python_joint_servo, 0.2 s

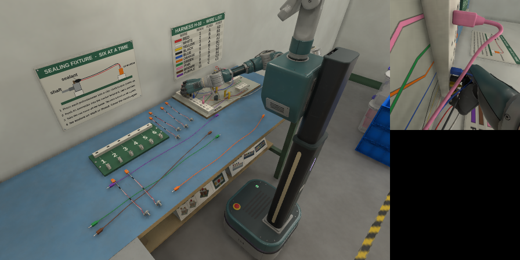R joints 64 30 -90 95 0 -27 8, 642 67 849, 86 1 -50, 4 99 10, 0, tips 17 34 107, 19 54 109, 6 44 66, -10 41 58, -21 40 53. Torso joints 650. Base. Camera -303 884 1608, 55 -53 -65, -70 -72 -1
arm.servo_j([1.120, 0.527, -1.568, 1.650, -0.008, -0.468, 0.137])
arm.gripper.move(0.000)
arm.move_thumb(0.017, 0.034, 0.107)
arm.move_index(0.019, 0.054, 0.109)
arm.move_middle(0.006, 0.044, 0.066)
arm.move_ring(-0.010, 0.041, 0.058)
arm.move_little(-0.021, 0.040, 0.053)
torso.move(0.650)
base.move(0.000, 0.000, 0.000)

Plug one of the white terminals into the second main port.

arm.servo_j([1.108, 0.527, -1.555, 1.653, -0.023, -0.475, 0.143])
arm.move_thumb(0.020, 0.059, 0.091)
arm.move_index(0.024, 0.032, 0.091)
arm.move_middle(0.006, 0.043, 0.063)
arm.move_ring(-0.010, 0.042, 0.057)
arm.move_little(-0.021, 0.041, 0.051)
